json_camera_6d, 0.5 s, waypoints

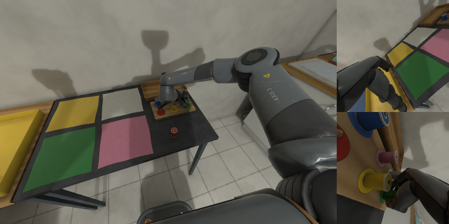R 109 -56 754, 68 48 55, -3 -74 67, 24, tips 17 25 123, 25 65 124, 6 66 124, -14 43 56. L -550 139 309, 0 67 74, 21 73 -65, 96, tips 17 13 122, 29 -106 123, 6 -107 125, -18 -107 121. Base. Head -12 48. Camera 553, 0 -67 -74
{"right": {"position": [0.109, -0.056, 0.754], "rotation": [-0.733, 0.474, 0.488, -0.028, -0.738, 0.675], "gripper": 0.024, "thumb": [0.017, 0.025, 0.123], "index": [0.025, 0.065, 0.124], "middle": [0.006, 0.066, 0.124], "ring": [-0.014, 0.043, 0.056]}, "left": {"position": [-0.550, 0.139, 0.309], "rotation": [0.979, -0.154, 0.138, 0.206, 0.728, -0.654], "gripper": 0.096, "thumb": [0.017, 0.013, 0.122], "index": [0.029, -0.106, 0.123], "middle": [0.006, -0.107, 0.125], "ring": [-0.018, -0.107, 0.121]}, "base": [0.000, 0.000, 0.000], "head": [-0.208, 0.839]}

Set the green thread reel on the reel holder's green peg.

{"right": {"position": [0.109, -0.056, 0.754], "rotation": [-0.734, 0.472, 0.488, -0.028, -0.739, 0.673], "gripper": 0.030, "thumb": [0.017, 0.022, 0.123], "index": [0.025, 0.068, 0.124], "middle": [0.006, 0.069, 0.125], "ring": [-0.013, 0.042, 0.057]}, "left": {"position": [-0.550, 0.139, 0.309], "rotation": [0.979, -0.153, 0.137, 0.206, 0.728, -0.654], "gripper": 0.096, "thumb": [0.017, 0.013, 0.122], "index": [0.029, -0.106, 0.123], "middle": [0.006, -0.107, 0.125], "ring": [-0.018, -0.107, 0.121]}, "base": [0.000, 0.000, 0.000], "head": [-0.207, 0.839]}
